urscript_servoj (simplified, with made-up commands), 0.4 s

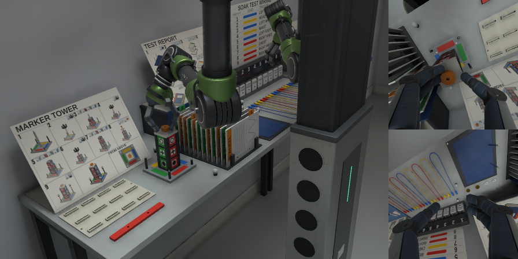R joints 43 -10 128 -30 -85 -113, 335 -513 262, 29 -10 -95, 34 94 0, 50, tips 0 -34 145, 12 33 147, -12 33 147. L joints -31 -3 106 -41 -100 -97, 427 95 168, 1 -1 -100, 50 87 0, 33, tips 0 23 145, 12 -25 147, -12 -29 148. Torso joints 845. Base. Camera -463 914 715, 61 -67 -43, -76 -65 -6
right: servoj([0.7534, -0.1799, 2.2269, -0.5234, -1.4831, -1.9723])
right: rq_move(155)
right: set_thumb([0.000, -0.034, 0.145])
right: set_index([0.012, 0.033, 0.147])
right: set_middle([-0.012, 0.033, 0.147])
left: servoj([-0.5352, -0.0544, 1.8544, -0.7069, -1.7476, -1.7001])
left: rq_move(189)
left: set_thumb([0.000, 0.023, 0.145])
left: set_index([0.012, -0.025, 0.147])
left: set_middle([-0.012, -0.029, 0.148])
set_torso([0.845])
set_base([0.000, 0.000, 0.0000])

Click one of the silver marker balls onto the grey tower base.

right: servoj([0.7519, -0.1754, 2.2206, -0.5246, -1.4832, -1.9712])
right: set_middle([-0.012, 0.032, 0.146])
left: servoj([-0.5866, -0.0220, 1.8128, -0.7148, -1.7787, -1.6641])
left: rq_move(201)
left: set_thumb([0.000, 0.023, 0.146])
left: set_index([0.012, -0.022, 0.147])
left: set_middle([-0.012, -0.022, 0.147])
set_base([0.000, 0.000, 0.0005])
